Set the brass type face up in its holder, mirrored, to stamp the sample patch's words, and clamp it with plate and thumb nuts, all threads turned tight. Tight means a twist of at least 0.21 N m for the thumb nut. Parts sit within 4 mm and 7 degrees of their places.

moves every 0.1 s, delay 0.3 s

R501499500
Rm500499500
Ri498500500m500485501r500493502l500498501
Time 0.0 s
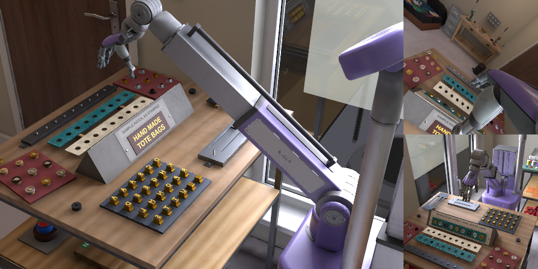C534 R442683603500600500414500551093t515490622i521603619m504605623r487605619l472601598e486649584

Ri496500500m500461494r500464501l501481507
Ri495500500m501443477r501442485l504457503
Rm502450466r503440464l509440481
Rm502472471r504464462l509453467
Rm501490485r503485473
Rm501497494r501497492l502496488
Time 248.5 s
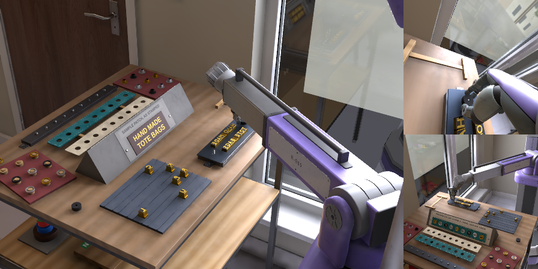C534 R542748639500600501597500524020t516528622i524563623m507564622r492528565l483531557e527696605

R502499498498513500500i499495499m499496499r499501498l501500500
hold
R501499497
Rt501512497i499496499m500497499r500500499
R501499497499498500500t500504499i500499500m500499500l500500501
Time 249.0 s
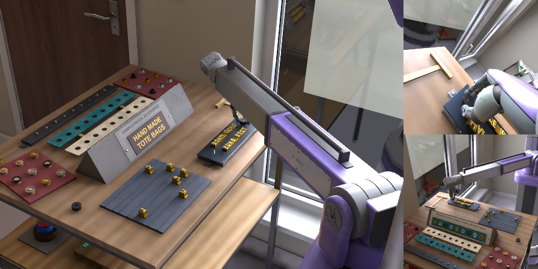C534 R542748639501600501597500475020t514527622i524562623m506564623r492528564l483531557e524696618

R501499497499493500500t500499500i500501500m500501500r500499500l500500501
R501500498499475501500r499500500l500500501
R501500499499456501500t499500500i500501500m500502500r500500499l501500500
R500500498500447501500t499500500i500501500r500500499
R500499498500444500500t498499499i500503500m500503500
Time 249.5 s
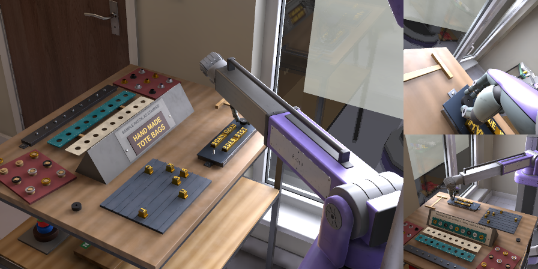C534 R542748638501600500600499491023t516525623i524563623m506564623r492528564l483531557e525696614

R500499499500444500500t499496499i500507500m500505500r500500503l500500504
R500499499500445500500t500497500i499508500m500505500r499501506l500500505
R500500499500444501500t501499500i499505500l500501510
R500500499500444501500t501502500r499502508l500500505
R500499499501444501500
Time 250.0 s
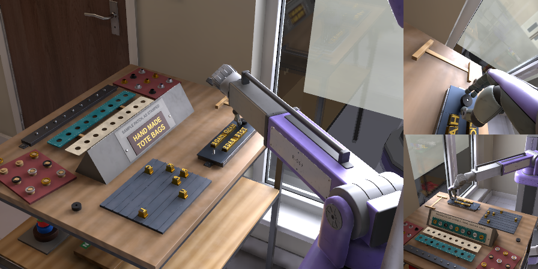C534 R542748638501600499563500578033t514522622i524570623m506570623r492528568l483531559e537696592

R500498499501445502500r500502504l500501502
R500498500501444502500r500501503l500502506
R500498500501445502500
R500498500501445501500
R500498500500444501500
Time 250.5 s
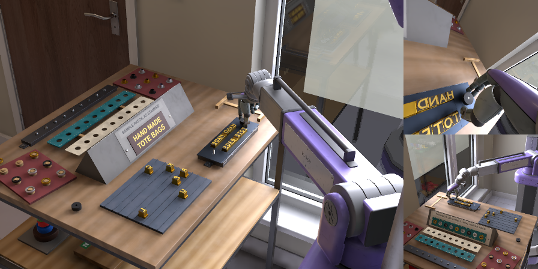C534 R542748638501600499468501595033t515523622i523571623m506571623r491531576l482532567e560696589

R499498501500445502500
R499498501500444502500l500500501
R500498500499445502500
R500498500499445501500t500502500i500495500m500499500
R500498500499445501500t500505500i500492500m500495500
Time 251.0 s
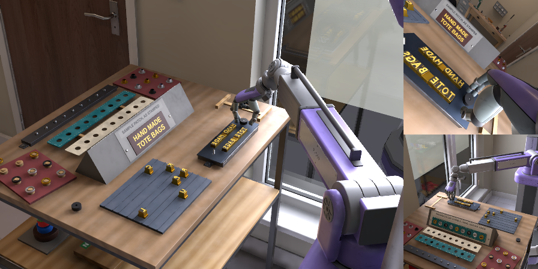C534 R542748638502600500401502513033t515523622i523571623m506571623r491531578l482532570e572696610

R500498500499448501500t500505500i500491499
R499498500499467501500t500505500i500492499m500495500
Rt500504500i500498500m501500500
R500499499500497501500t499503499i500498500m500499500
R500499500t500509497i499495499m500496498r500499497l501500498
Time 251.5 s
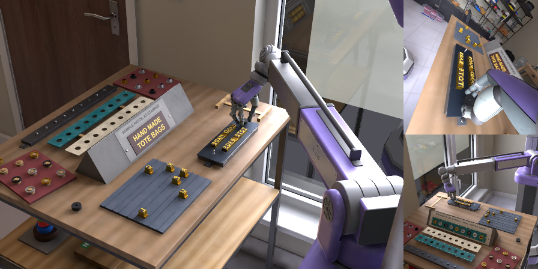C534 R542748638501600500421501439022t516528622i524563623m506566623r491531578l482532570e566696632

R500499500t500514495i499492498m500492497r500499496l501499496
Rt500512496i499493499m500494498r500499496l502499496
Rt500513496m500494498r500499496l502499496
R500499499500512500500t499509497i499495499m500496498r500499496l501500496
R500499500500534500500r500499496l501499496
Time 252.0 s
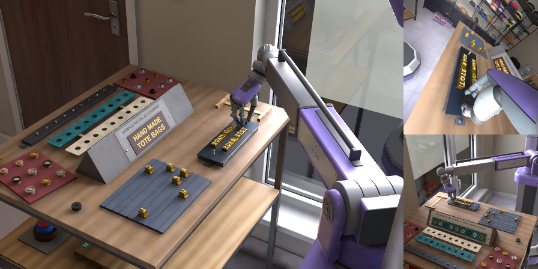C534 R542748638500600500421500439020t516529622i524563623m507566623r491530575l483531566e565696633

R500499500500549500500r500499496l501499496
R500499500501554500500t501509497m499494498r500499496l500500496
R500499500501554500500t501511496i498494498m499493498r500499496
R500499501501555500500t501512496i498493498r500499496
R501499501501555500500t501513496i498492498m500492498r500500496l500500498
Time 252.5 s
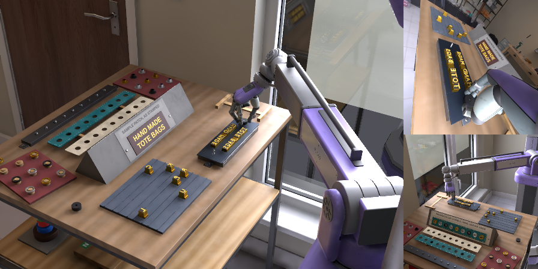C534 R542748638501600499400501506020t516530621i524563623m506567622r492528569l484531559e572696618

R501499501501555500500t500512496
R502499501501555500500r500500497
R502499500501555499500t499512496r500501497
R502499500501555499500
R502499500501555499500
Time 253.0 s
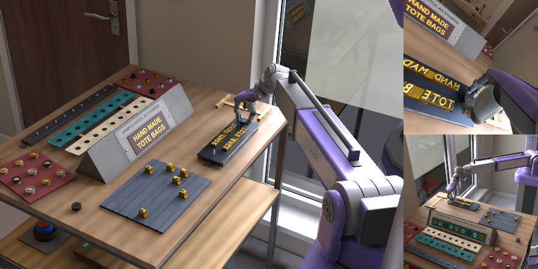C534 R541748638500600499444501583020t517530621i524564623m507566623r492528565l483531556e566696593

R503499500501555499500
R503499500500555498500
R504499499499555498500
R504499499499557498500
R504499498499556498500t497513496m499494498
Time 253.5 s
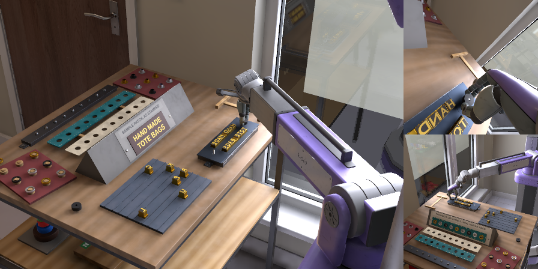C534 R541748638499600500539501592020t518530621i524564623m507566623r492529564l483531556e544696588

R503499498499556499500
R503499497499556499500
R503499497498555499500
R502499497498544499500
R501499497498522499500t496515495i499495499m500497499
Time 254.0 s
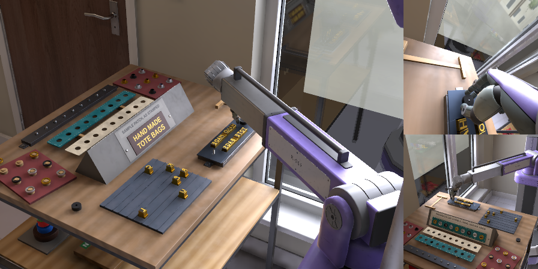C534 R542748639499600502599501515020t517528622i524562623m506564622r492529564l483531556e526696607

hold
hold
R501499496498499500500t499511497i499496499m500497499
R501499496498494500500t500504499i500499500m500499500r500500499
R501499497498475500500t500499500i500501500m500501500r500500501
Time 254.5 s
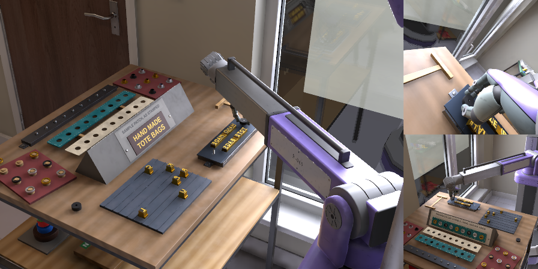C534 R542748639500600502597500476020t516528622i524562623m506564622r492529564l483531556e524696618

R501499497499456500500r499500500
R501499497499447499500t498500500i500501500m500501500r500500499
R500499497500445499500t498500500i500501500m500502500r500500499
R500499498500445500500t498498499i500504500m500504500
R500499499500445500500t499497499i500507499m500505500r500500503l500500503
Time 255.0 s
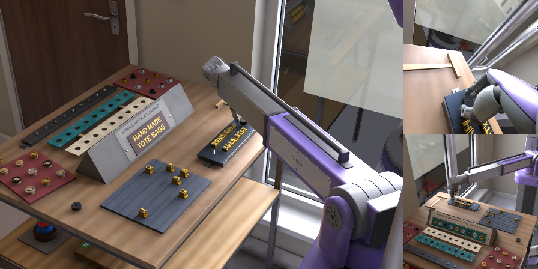C534 R542748639500600500596500529024t517525622i524563623m506565623r492529565l483531556e528696604

R500499499500445500500i500507499r500501507l500500508
R501500499500444500500t499500500i500504500m500502500r500501505l500500506
R500499499500444500500t500501500m500501500r499500503l500501509
R500499499501445501500r499501503
R501499499501445501500r500501503l500501505
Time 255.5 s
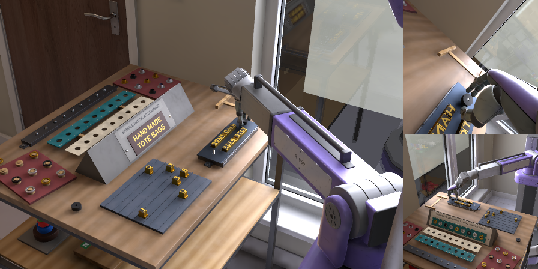C534 R542748638500600499527501596033t515522622i524571623m506571623r492529570l483530562e547696587

R501499500500445501500r500501503l500502504
R500499500500444501500r500501503l500501502
R499499500500444501500l500501502
R499499500500444501500l500500502
R499498500499444501500r500500501
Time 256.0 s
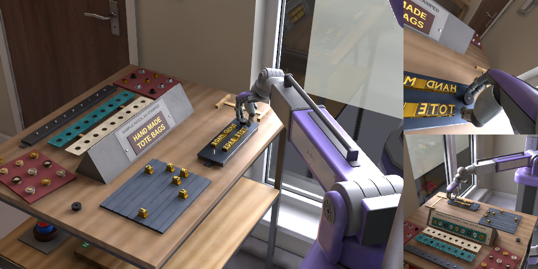C534 R542748638501600500434501575033t515523622i524571623m506571623r492531576l482532569e568696595

R500498500499444501500
R500499499499444501500t500501500i500498500m500499500
R500499499499443500500t500504500i500495500m500496500
R500499499499447500500i500495500m500496500
R500498500499466501500t500504500i500495500m500496500
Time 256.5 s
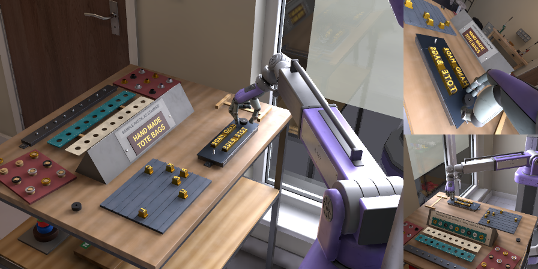C534 R542748638501600501403501474031t515524622i524570623m506571623r492531578l482532570e572696621

Rt500503500i500495499m500496500
R500498499499497500500t500504500i500494499m500496500
R500499499t499500500i500499500m500499500
R500499499499503500500t500506498i499498500m500497499r500500498l501500499
R500499499500522500500t501512496i499495499m500495498r500499496l502499497
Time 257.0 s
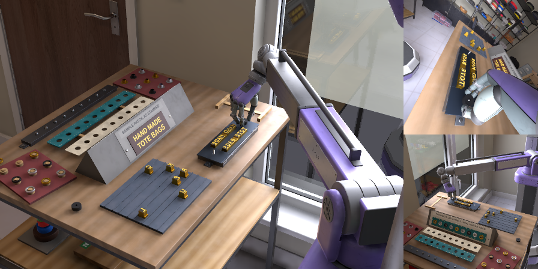C534 R542748638500600500421500439022t515527622i524564623m506566623r492531578l482532570e566696633

R500499500500543500500t502515495i499493498m500493497r500499496l502499496
R500499499500553500500r500499496l502499496
R500499499501555500500t502514496i498492498m500492497r500499496l502499496
R501499499501555500500r500499496l501499496
R501499500501555500500r500499496l501499496
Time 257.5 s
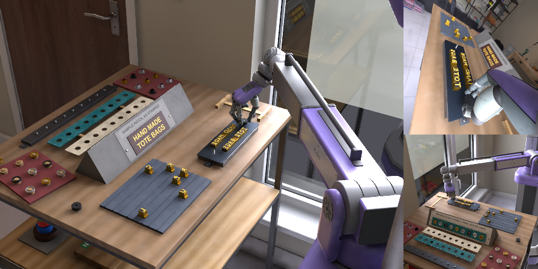C534 R542748638501600499401501485020t515529621i524563623m506566623r492530575l483531566e572697621

R501499500501556500500r500499496
R501499500501555500500i498491498r500499496l501500498
R501499500501555500500r500499496
R501499499501555499500
R501499499501555499500i499490498r500500496l500501499
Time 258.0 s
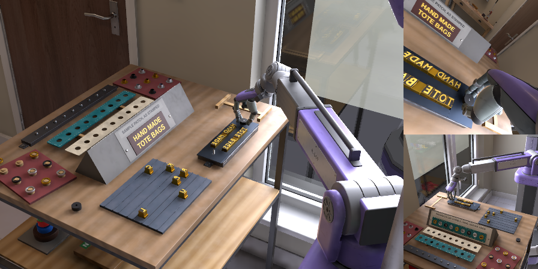C534 R542748638500600498435501576020t516530621i524565623m507566623r492529569l484529560e567696596

R502499500501555499500
R502499500501555498500
R502499500500556498500t499513496r499500497l500501499
R502499499500555499500
R502499499500556499500
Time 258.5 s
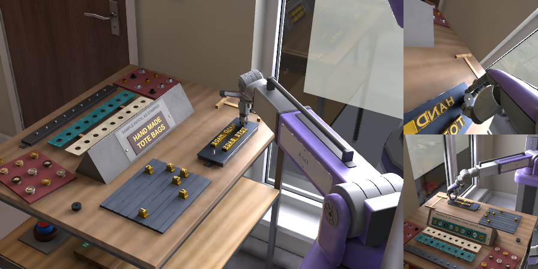C534 R542748638499600499530501595020t517530622i525564623m507565623r492528566l483530558e546696587

R502499499500555499500
R502499499500555499500
R502500498499555500500
R502500498499551500500t500515495i498493498m499495498r500500498
R502499498499532500500
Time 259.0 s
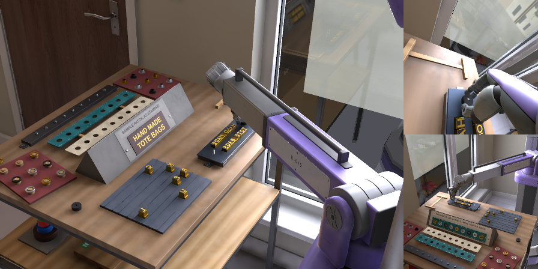C534 R542748638500600501599500514020t516528622i525563623m507564622r492528565l483531557e527697605

R501499498499512500500
hold
hold
R502499498499498501500t501512496i499496499m500497499
R502499498499493501500t500504499i500499500m500499500r500500499
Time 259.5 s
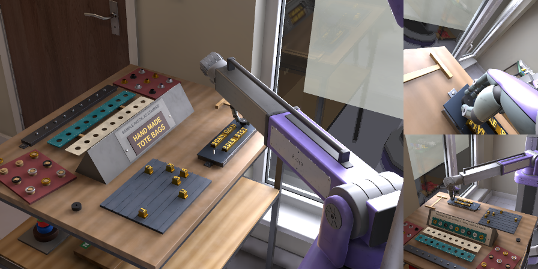C534 R542748638501600501597499475020t515528622i524562623m506563622r492528564l483531556e524697618

R501499498499477501500t500499500i500501500m500501500r500500501l500500501
R501500498500460500500r499500500l499500500
R501500498500451500500t499500500i500501500m500502500r500500499l501500500
R500500499500448501500t498500500i500501500r500500499l501500500
R500499499500448501500t499499499i500503500m500503500
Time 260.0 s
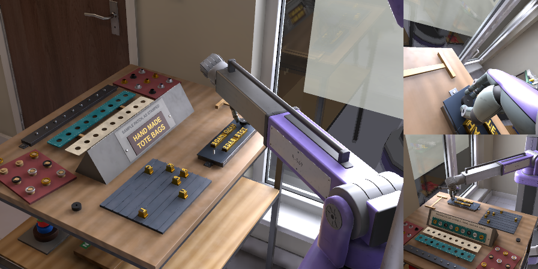C534 R542748638501600500599499515024t517524622i524563623m506564622r492528565l482531557e525697610

R500499499500449501500t499497499i500504500m500504500
R499499499501448501500
R499499500501448501500t500499500i500503500m500503500r500500503l500500502
R500499499501448501500t500501500i500503500m500502500r500501509l500500509
R500499499501449501500i499503500m500502500l500500507
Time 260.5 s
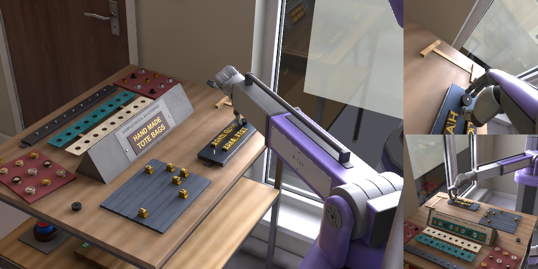C534 R542748638501600499555501584031t515522622i524568623m506569622r492528564l483531556e540696590

R500498500501449501500l500501509
R500498500501449502500t500502500i499499500m501500500r499502506l500502508
R500498500501448502500t500505500i500497500m501497500
R500498500501453502500i500497500
R500497501501469502500t500504500i500496500m500496500
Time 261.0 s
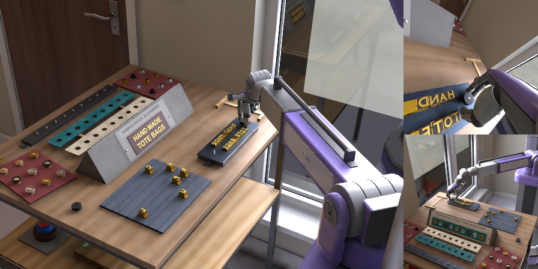C534 R542748638502600499466502594032t515523622i523571623m506571622r492530575l482531567e561696589

Rt500503500i500501500m500499500
Rt499503500m500502500
Rt499503500
R500499500500503500500t500503499i500497500m499498500r500500499
R500499500500521500500t501509497i499493499m499494499r500499496l501500497
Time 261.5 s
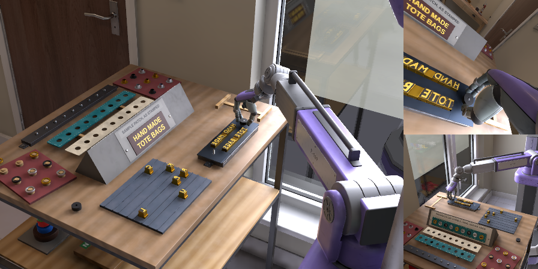C534 R542748638500600500428501569025t515529622i524569623m507568622r491531579l482532570e569696597

R500499500500540500500t501513495i499491499m500492498l501499496
R500499499501549500500i499493499m500494498r500499496l502499496
R500499499501551500500t503513496i499492499m500493498r500499496l502499496
R500499500501551499500r500499496l501500496
R501499500501552499500i499492498r500499496l501499496
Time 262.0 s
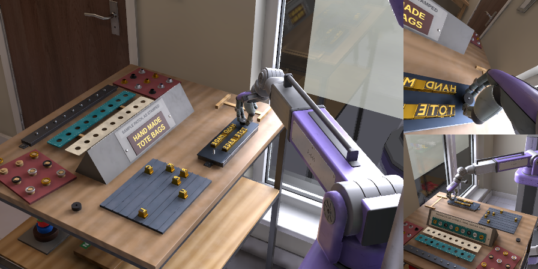C534 R542748638500600499468501595021t514531621i524567623m506567622r491530575l483531566e561696589

R501499500501552499500r500499496l501499496
R501499500500551499500t503514495r500499496l501500496
R501499500500551499500m500496498r500499496
R501499500500552499500t505514496r500499496
R502499500500552499500i498494499m500496499r500500496l500501499
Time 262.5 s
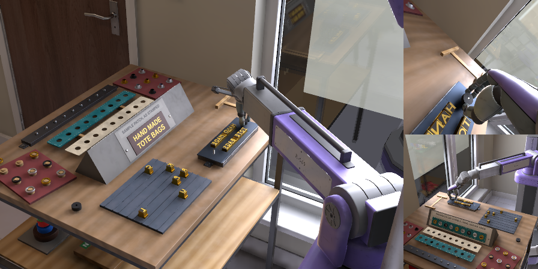C534 R542748638499600500556501583020t513530621i524566623m506565622r492529570l484530559e540697590

R502499500499552499500
R502499500499552499500
R501499501499548500500t509516495m500499500r500500497
R501499502499530500500t511514496
R502499502499512500500t514514495
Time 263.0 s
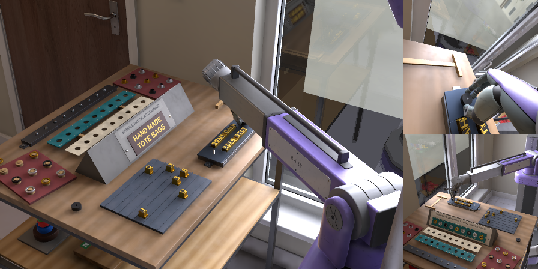C534 R542748637500600501600500494018t509531621i523565623m506562621r492529566l484531557e525697610

Ri499494498m499499499
Rm500497499
Rt511510497i499495499m500498499
R503499503500499500500t504503499i500498500m501500500r500500499l500499500
R503499503500497500500t500499500i500500501m500502500r500500501l500500501
R502499502500496500500i500501500m500502501r499500500l500501500
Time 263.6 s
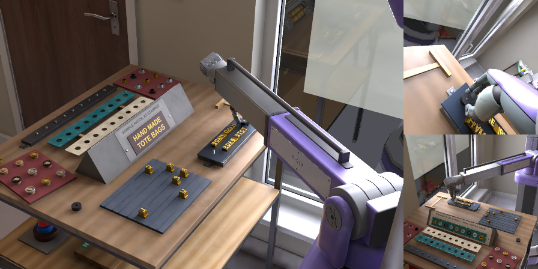C534 R542748637500600500597500476016t508532621i523565622m506561621r492528565l483531557e524697617

R501499501500493500500t502500500i500502500m500502501r500500499l500501500
R501499501500475500500t503500500m500502500r500500499
R501499501500455501500t503498500i500504499m500504500
R501499500500446500500t506494501i500506500m500507501r500500503l500499504
R501499499501444500500t508494501m500507501r500501505l500499509
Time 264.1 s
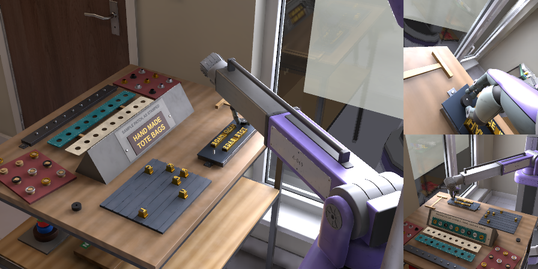C534 R542748638500600500599500487021t505529621i523566623m506563622r492528565l483532556e525697613

R501499499501443500500t508495500r500501505l500500506
R500499499501444501500t504498500l500501507
R500499499500443501500t501500500m500501500r500501503l499501505
R500499499501444501500t499501500r500501503l499501504
R500499499501444501500r500501503
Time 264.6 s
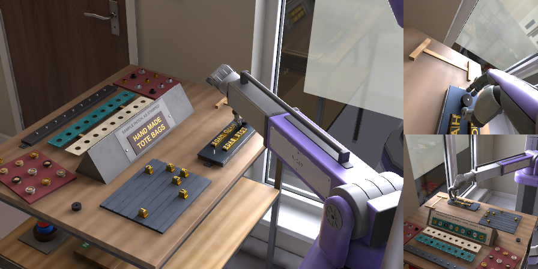C534 R542748638501600499565500576035t515522622i523572623m506572623r492529571l483531563e539697591

R501499500501443501500r499501503l500501502
R501498500500444502500r499501503
R501498500500444502500l501500503
R500498500500444502500
R500498500500447502500t500501500i500499500m500499500
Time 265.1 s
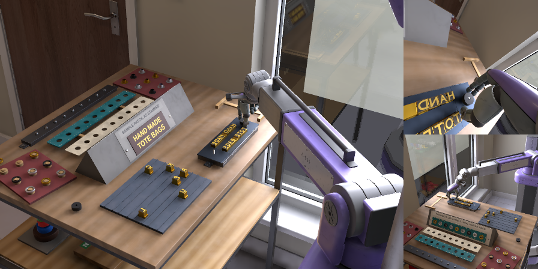C534 R542748638502600499469501595034t515523622i523572623m506572623r491531576l482532568e562696590

R500499500500465502500t500503500i500497500r500500499
R500501500t500500501i500499500r500500499
Rt500500501
Rt500499500
R500499500500500500500
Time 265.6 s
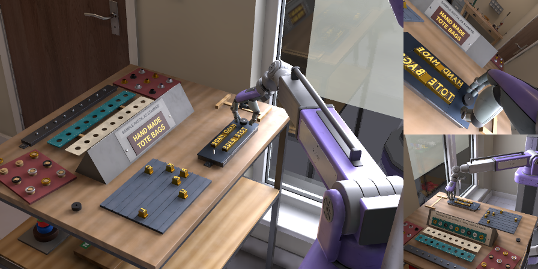C534 R542748638501600500410500543031t515524622i523571623m506571623r491531578l482532570e572697605

Rt500504500i500496500m500497500
Rt500505500i500494500m500496500
Rt500505500i500494500m500496500
Rt500505500i500494500m500496501
Rt500504500i500499500m500496500
Rt500506498i500495499m500497499
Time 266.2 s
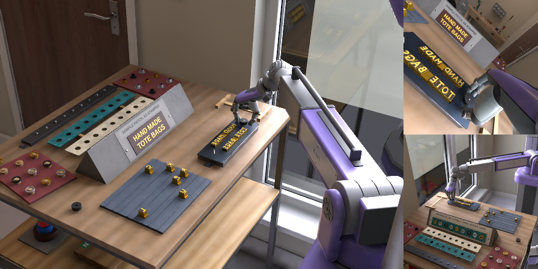C534 R542749638500600500409500542024t515528622i524567623m506568623r491531578l482532570e572697605

Rt502519493i498488497m499491496r500499496l501500498
Rt503525490i498484496m499488495l501499496
Rt502523490r501499496l502499496
Rt502524490i498484496m500488495r501499496l502499496
Rt502525490r500499496l501500496
Rt503525489i497483495r500499496l501499496
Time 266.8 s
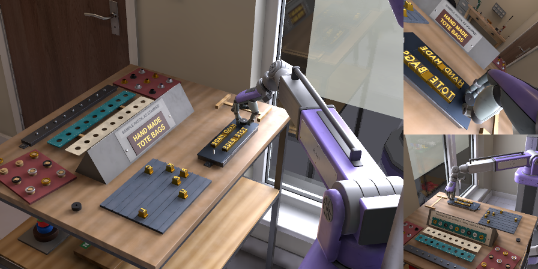C534 R542749638500600500409500542019t515531622i524565623m506565622r491531575l483531566e572697605

Rt503529487i497481495m500486494r500499496l501499496
R500498499500501500500t504533484i496479494m500483493r500499496l500500497
R500498499500504500500r500499496l500500498
R501499499500508500500t504534483m499484493r500499496l500501498
R501499499500512500500r500500496
